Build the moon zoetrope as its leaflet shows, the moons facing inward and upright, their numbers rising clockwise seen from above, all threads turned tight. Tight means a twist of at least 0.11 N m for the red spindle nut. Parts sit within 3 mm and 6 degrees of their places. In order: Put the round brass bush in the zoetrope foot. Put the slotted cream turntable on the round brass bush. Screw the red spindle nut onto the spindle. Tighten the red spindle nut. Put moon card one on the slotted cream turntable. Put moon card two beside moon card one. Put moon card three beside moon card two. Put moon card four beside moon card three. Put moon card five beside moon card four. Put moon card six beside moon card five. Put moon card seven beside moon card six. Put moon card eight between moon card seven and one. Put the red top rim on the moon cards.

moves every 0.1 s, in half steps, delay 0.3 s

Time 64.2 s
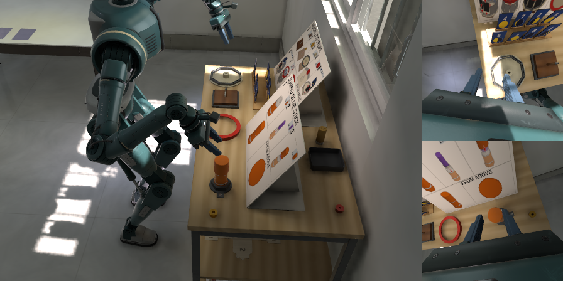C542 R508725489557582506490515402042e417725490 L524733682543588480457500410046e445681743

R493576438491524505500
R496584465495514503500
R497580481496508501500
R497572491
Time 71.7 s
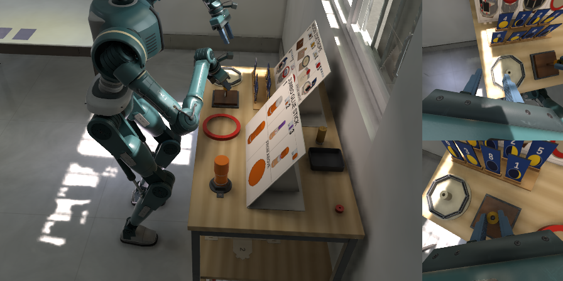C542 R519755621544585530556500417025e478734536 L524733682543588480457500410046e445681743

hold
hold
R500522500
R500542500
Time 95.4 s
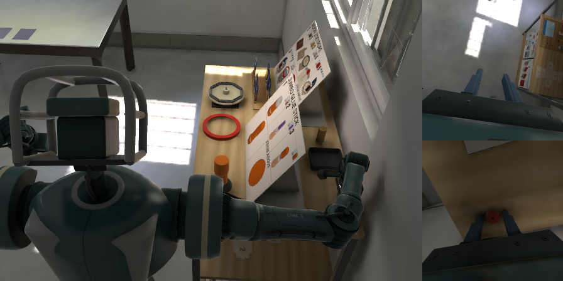C542 R608771468499600500505500600042e576702401 L374725486503587550600500495044e312682414

hold
hold
hold
R500464500500500498495
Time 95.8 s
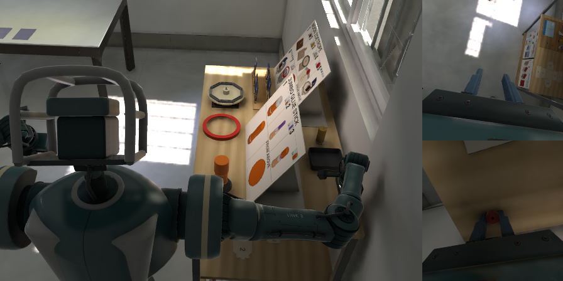C542 R608771468499600500505500600026e576702401 L374725486503587550600500495044e312682414

R500424500
R502394500505500497500
R502384502507500493500
R502378502508502491500
R502378502508502491500
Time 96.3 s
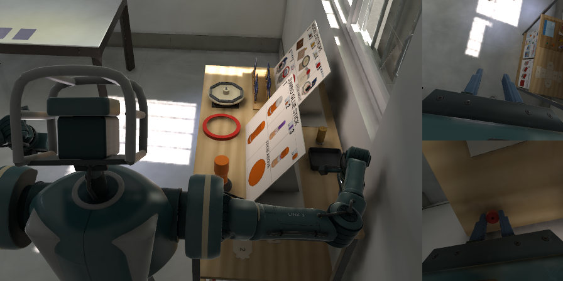C542 R608763468501600500505500600026e578697400 L374725486503587550600500495044e312682414

R502378500508500489500
R502380500510500488500
R498380498510502488500
R491380494511502486500
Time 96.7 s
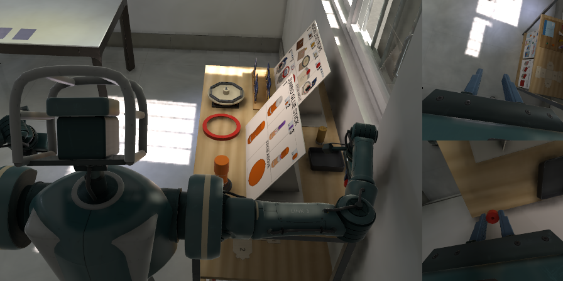C542 R609737469507600506506494600026e580684394 L374725486503587550600500495044e312682414

R472390485515502482500e492428452
R452404471518502477500e480402419
R431434455521502475500
R418468449518502477500
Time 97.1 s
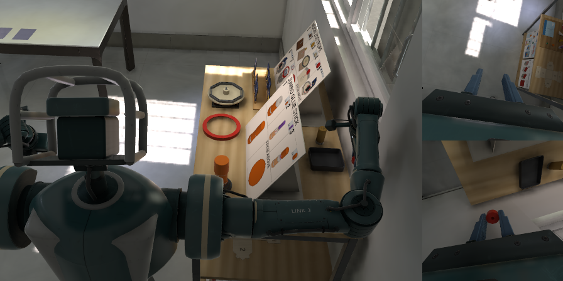C542 R608711468517598513506486599026e580675390 L374725486503587550600500495044e312682414

R427492453515502484500
R447500466512502490500
R473502483505500495500
hold
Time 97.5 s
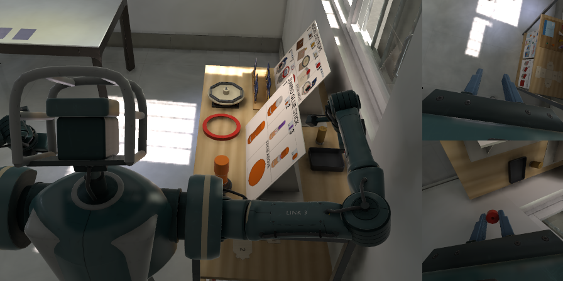C542 R592696459536589527503470595026e572654367 L374725486503587550600500495044e312682414

R498502500500500500500
hold
hold
hold
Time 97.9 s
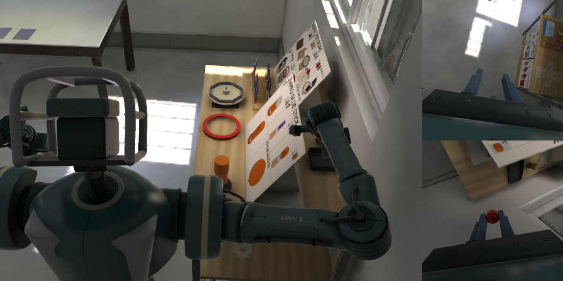C542 R587696455539587530502466594026e570653363 L374725486503587550600500495044e312682414

B501501498
B502503495
B503506491
B504509487
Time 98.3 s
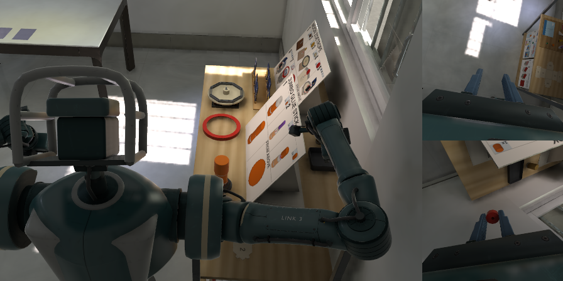C542 R587696455539587530502466594026e570653363 L374725486503587550600500495044e312682414

B505511483
B507513480
B508515476
B510517473
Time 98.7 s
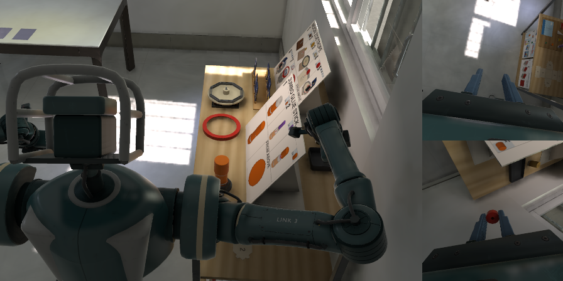C542 R587696452541587529506466594026e566653360 L375725490505587550600500491044e310682421

B511520470
B512522466
B513524463
B514525460
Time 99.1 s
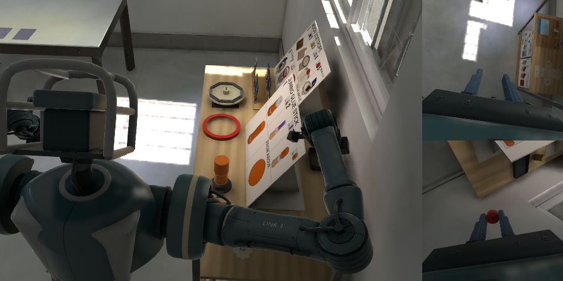C542 R585696446542587526512466593026e559653357 L376725498508587549599500485044e308682431

B515527457
B516529454
B517530451
B518532449
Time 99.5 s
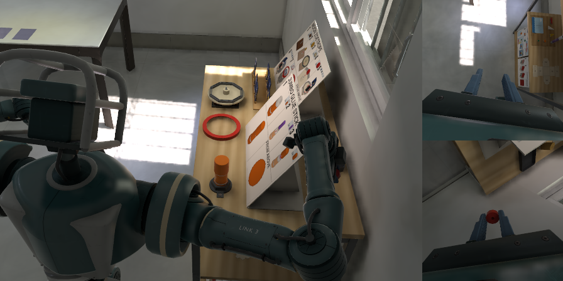C542 R581696436545587521523466591026e546653351 L380725512513587548596500474044e304682452

B519533447
B520534446
B520535444
B521537442
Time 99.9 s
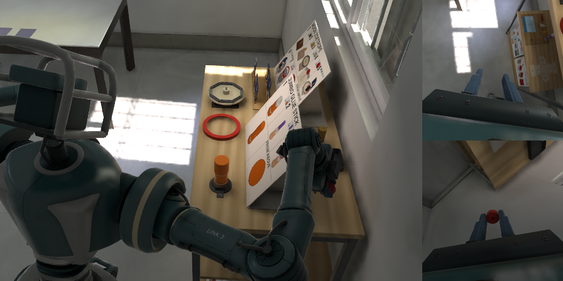C542 R575696423548587514536466587026e528653344 L387725528520587546591500460044e304682480

B521538440
B522538439
B522538438
R502500500 B523539438
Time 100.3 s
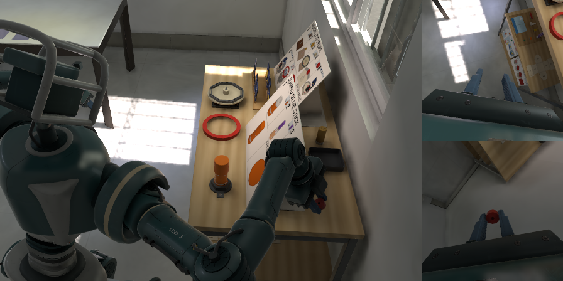C542 R566696411549587506550466580026e507653341 L398725546528587542583500445044e308682512

B523540437
B523540436
B523539437
B523539437
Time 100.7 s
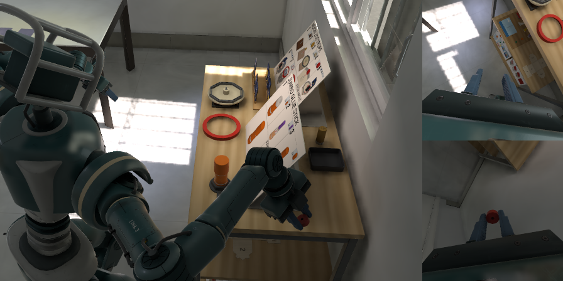C542 R554696399550587497564466569026e483653341 L414725563535587536572500430044e318682546

B523539437
B523539438
B522539439
B521538440
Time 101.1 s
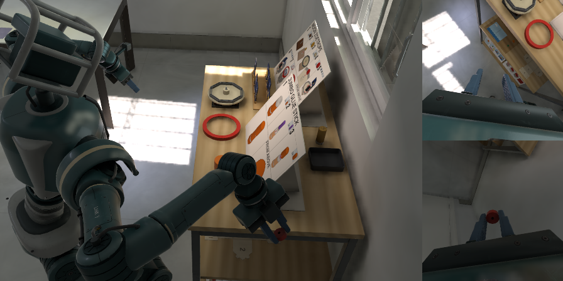C542 R537696388548587486577466554026e452653348 L435725578542587527555500417044e341682585

B521537441
B521536442
B520535444
B519533446
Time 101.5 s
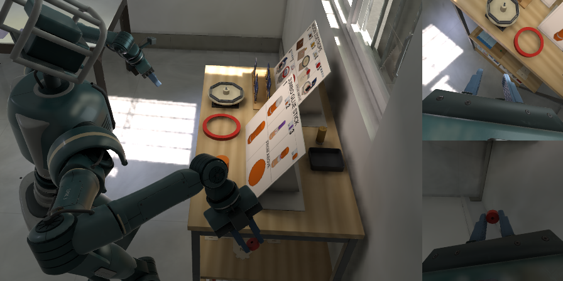C542 R521696382545587478586466539026e431653358 L455725587546587519539500408044e364682611

B518532449
B518531451
B517530453
B516528456
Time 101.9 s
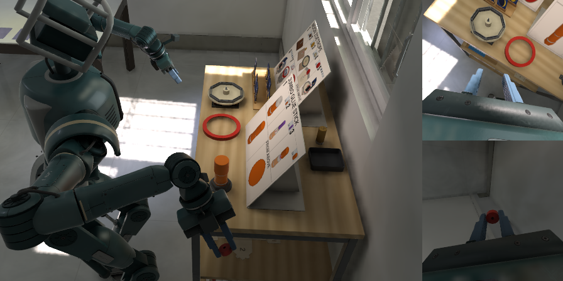C542 R508696379541587472590466526026e417653367 L473725592548587512525500403044e382682627

B514526459
B513524462
B512523464
B511521468
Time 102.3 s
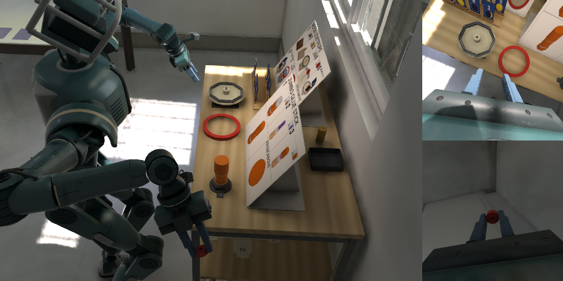C542 R495696379537587466593466514026e403653379 L490725594550587506512500401044e406682641

B510518471
B509516475
B507514478
B506512482
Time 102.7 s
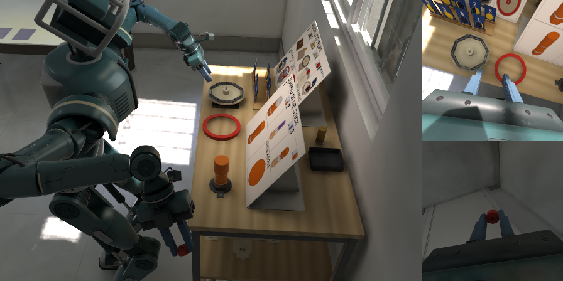C542 R486696379533587463594466504026e394653390 L502725594550587501502500400044e424682650

B505509486
B504506489
B502504493
hold
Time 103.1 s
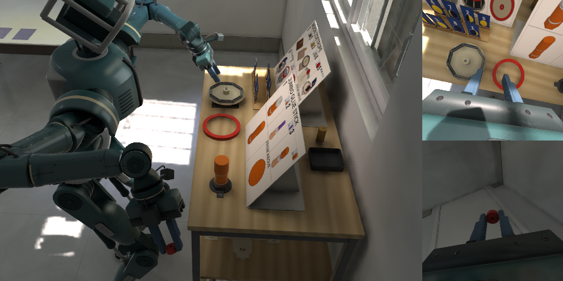C542 R480696380531587461594466498026e388653397 L510725594550587497495500400044e437682655

hold
hold
hold
hold
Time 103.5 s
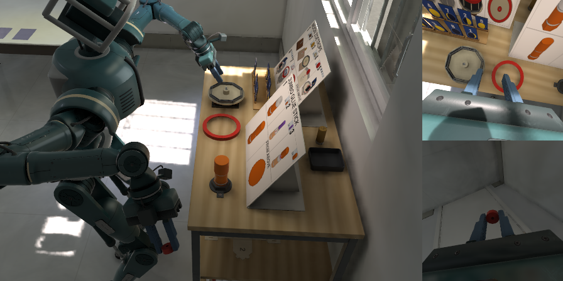C542 R478696380530587460594466496026e387653399 L512725593550587497494500400044e441682656

hold
B500501500
B500504500
B499509500
B499513500
B498517501
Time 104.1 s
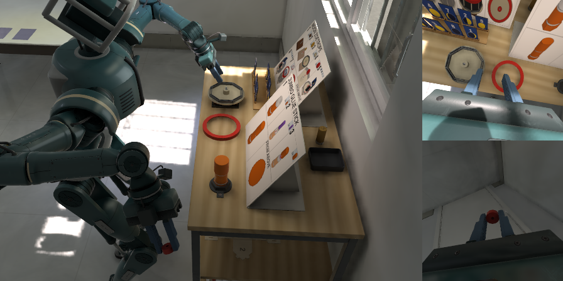C542 R478696380530587460594466496026e387653399 L512725593550587497494500400044e440682656

B498520501
B498523501
B498526500
B498529500
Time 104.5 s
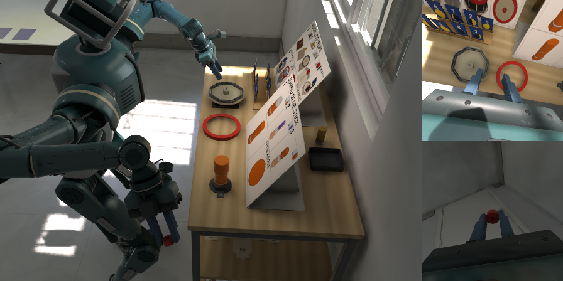C542 R479696387530587460594466497026e387653404 L511725600550587497494500400044e440682661

B498531501
B497533501
B497535501
B497537501
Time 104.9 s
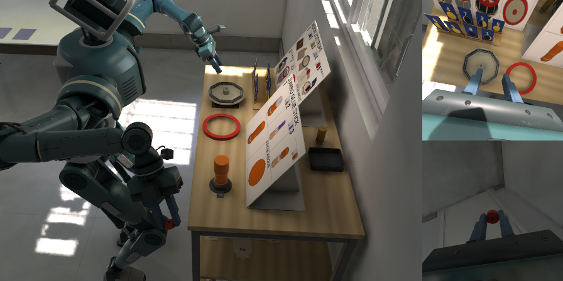C542 R478696398530587460594466497026e387653415 L511725611550587497494500400044e440682672

B497538501
B496539501
B496539501
B497539501
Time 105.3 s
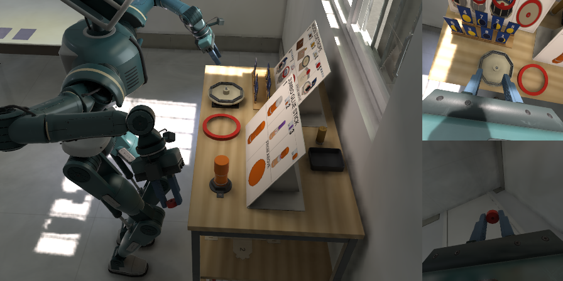C542 R479696414530587460594466497026e387653430 L510725627550587497494500400044e439682687

B497539501
B497538501
B497536501
B497535501
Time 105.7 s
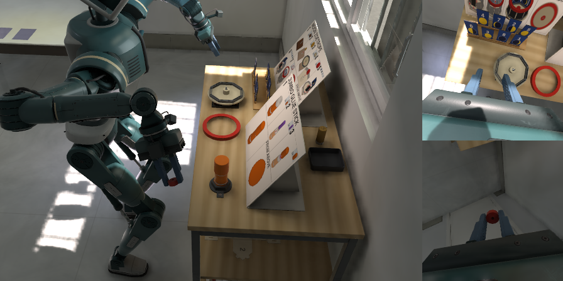C542 R478696431530587460594466497026e387653447 L510725644550587497495500400044e438682704

B497533501
B497530501
B498527501
B498525500
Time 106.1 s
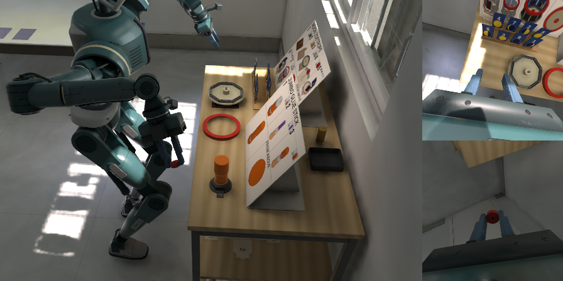C542 R478696447530587461594466498026e387653463 L509725660550587497495500400044e437682720

B498522500
B498519501
B499515501
B499511500
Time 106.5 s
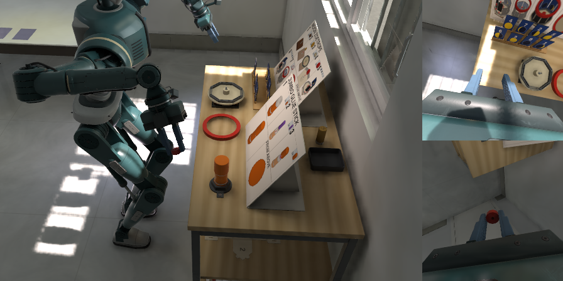C542 R478696459530587461594466498026e386653475 L508725672550587497495500400044e436682732

B500507500
hold
hold
hold
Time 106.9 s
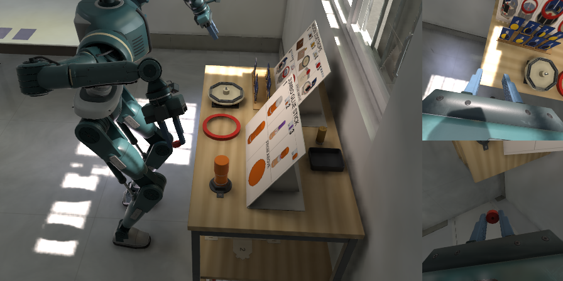C542 R478696465530587461594466498026e386653482 L508725678550587497495500400044e436682739

hold
hold
R508492526502488502500
R515490553501476504500
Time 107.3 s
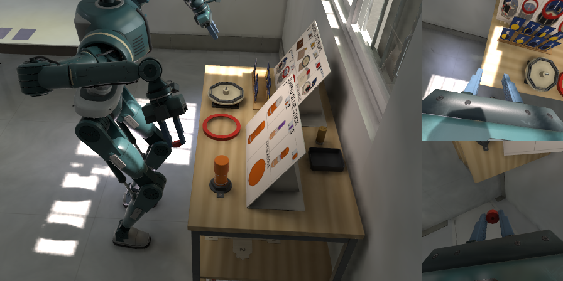C542 R478696465531587461594466498026e386653482 L508725678550587497495500400044e436682740

R524506583501464508500
R530526605502454511500
R533540615504448513500
R531542615504448511500
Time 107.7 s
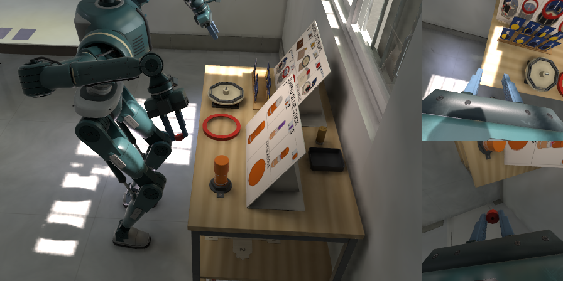C542 R480695472533588465594468509026e387653482 L508725678550587497495500400044e436682740

R527542610504452511500
R526540604504454511500e593590470
R526536594505458509500e610632477
R523534587505462507500e614642496
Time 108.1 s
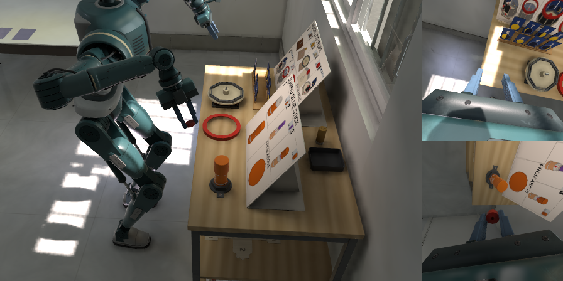C542 R487703497536591480587475543026e398659477 L508725678550587497495500400044e436682740

R522532585503464509500e609616513
R524534596503458509500e605580527
R526540608502452511500e600554532
R527544614504450511500e597534539
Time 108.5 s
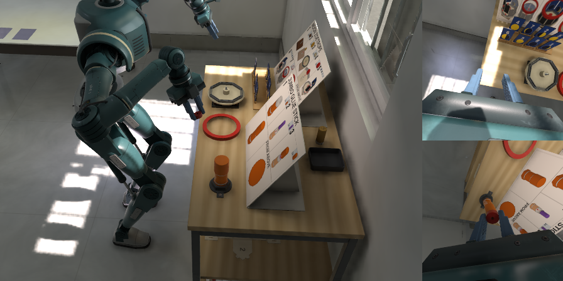C542 R492711517534594493572479566026e419684472 L508725678550587497495500400044e436682740

R529542615502450511500e596528545
R527542612498450510500e596516553
R527542612495448507500e593512561
R527542612493448507500e590504567
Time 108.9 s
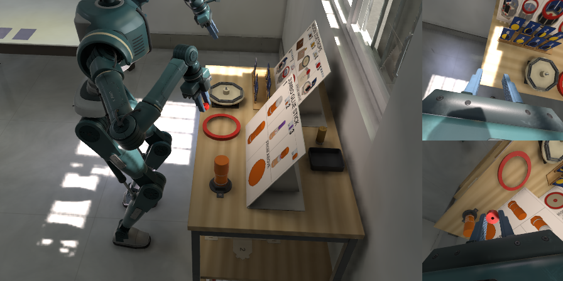C542 R497719540526596506546482587026e442697479 L508725678550587498495500400044e436682740

R527542610493450507500
R528542608491450505500
R527542610491448505500e572500588
R527542610493448507500e565490591
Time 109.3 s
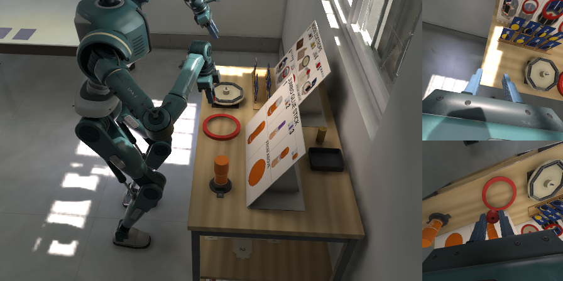C542 R503728564517598509511489599026e462700492 L508725678550587498495500400044e436682740

R528540608493450507500
R528542608493450505500
R528542608493450505500
R526540604493452505500
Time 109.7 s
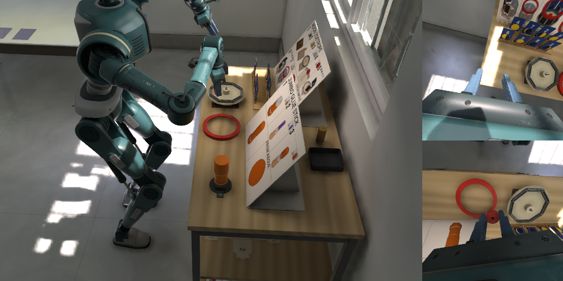C542 R509737587509599507473495596026e478700511 L508725678550587498495500400044e436682740

R526538596493456505500
R521532579495462505500
R516522560497472504500
R511512532498486502500
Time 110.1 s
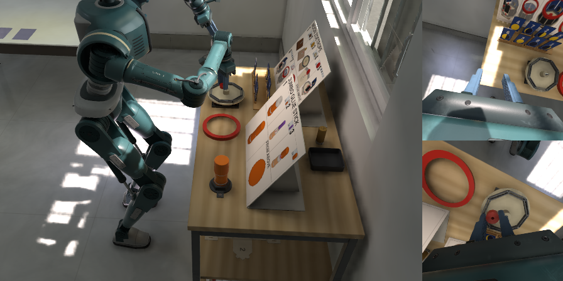C542 R515747612502600502437500578026e488700541 L508725678550587498495500400044e436682740

R504504511500496500500
hold
hold
R504510499500492500500
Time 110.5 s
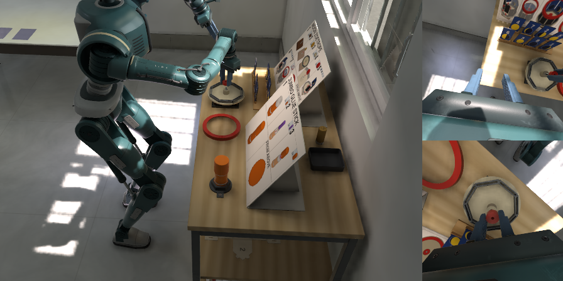C542 R518750620500600499427501569026e489699551 L508725678550587497495500400044e436682740

R506520499500486500500
R504520499500490500500
R502514500500496500500
R502512500
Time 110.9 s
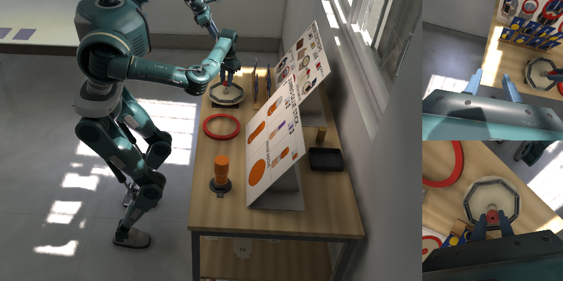C542 R518751620500600500425500566026e489699551 L508725678550587497495500400044e436682740

R502512500
R502508500
R502504500
hold
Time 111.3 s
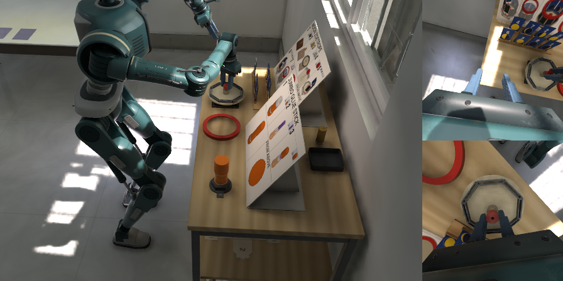C542 R518755620500600500422500563026e489701551 L508725678550587497495500400044e436682740

hold
R502504500500548500500e496514501
R502504500500598500500
R502504500500618500500
R502506500502618500500
R502506500502620500500e491524503
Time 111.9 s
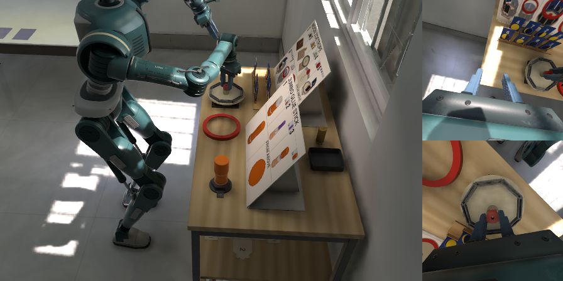C542 R518755620500600500431500572026e488702551 L508725678550587497495500400044e436682740

R502506500500620500500
R502506500500620500500
R502506500502620500500
R500506500502618500500e489528506
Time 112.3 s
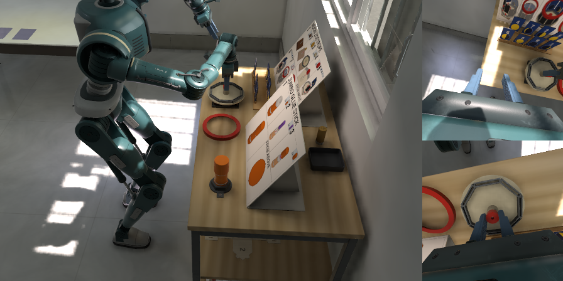C542 R518755620500600500510500599026e487705552 L508725678550587497495500400044e436682740

R500506500502618500500
R500506500500620500500
R502506502500620500500e488526512
R502506502500620500500e491518506
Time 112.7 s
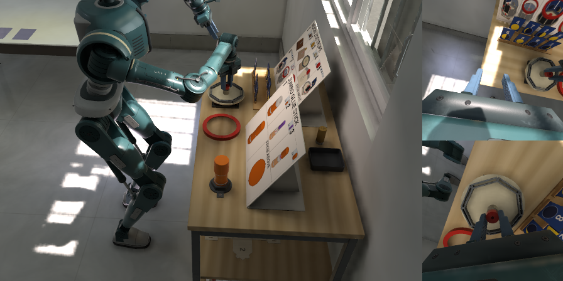C542 R518755620500600500582500557025e486709553 L508725678550587497495500400044e436682740

R502506500500620500500
R502506500500620498500e498502498
R504506501500620498500
R504506501502620500500e500500498
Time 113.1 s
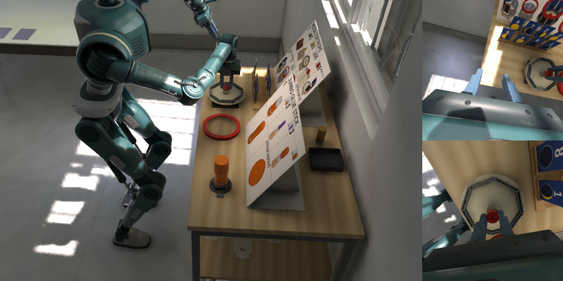C542 R518755620500600500593500463025e483714555 L508725678550587497495500400044e436682740

R504506501502620500500
R504506501500620500500e500500498
R504506499500620500500
R504506499500620500500e503496496
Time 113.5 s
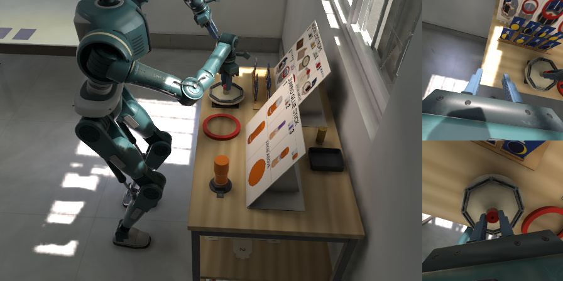C542 R518755620500600500542500409025e483714555 L508725678550587497495500400044e436682740

R504506499500620500500
R504506499500620500500e501498496
R504506499500620500500
R503506496500620500500
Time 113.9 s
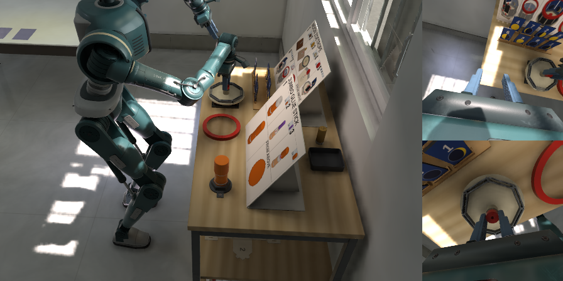C542 R518755620500600500458500409025e483714555 L508725678550587497495500400044e436682740

R503506496500612500500
R503506496500572500500
R503506496500528500500
hold
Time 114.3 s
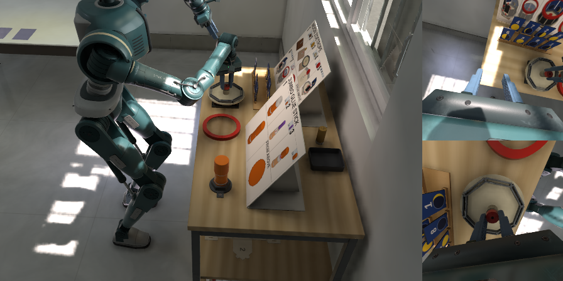C542 R518755620500600500401500484025e482717557 L508725679550587497495500400044e436682740

hold
R500500500500500500500
hold
hold
hold
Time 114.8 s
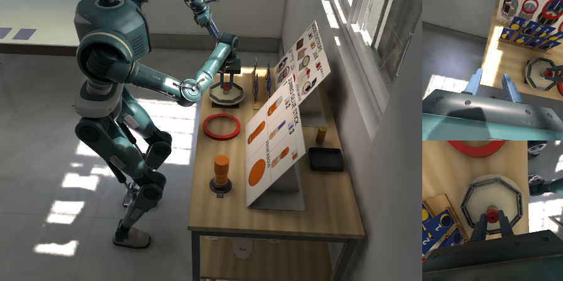C542 R518755620500600500400500505025e482717557 L508725678550587497495500400044e436682740

R502504498500454500510
R503506496500406500500
R501504496500386500500
R500500500500384500500
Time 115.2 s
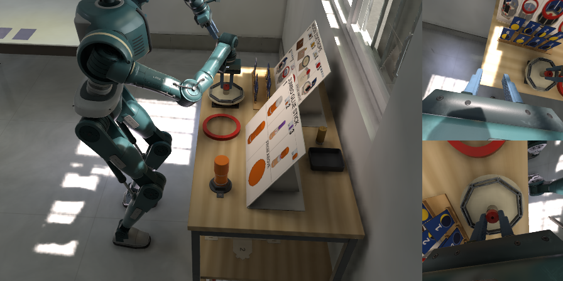C542 R518755620500600500400500501026e482717557 L508725678550587497495500400044e436682740

R500500500500382498500
R500500500500382498500
R500498500500382500500
R500498500500384500500e507484495
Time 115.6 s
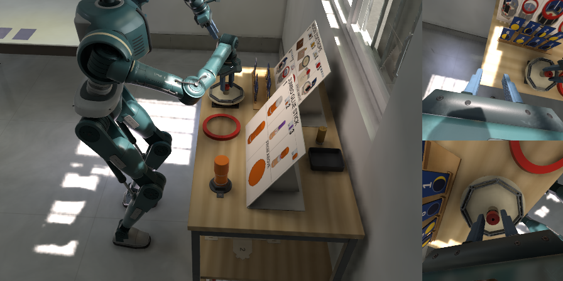C542 R519756620500600500440500420035e485711553 L508725678550587497495500400044e436682740

R500500500500384500500
R500500500500384500500
R500500500500384500500
R500500502500382500500
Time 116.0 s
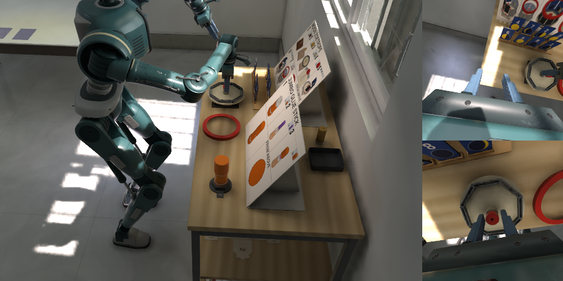C542 R518756620500600500511500401035e486708552 L508725678550587497495500400044e436682740

R500500500500382498500
R500500500500382498500
R500500500500384500500
R500498502500384500500
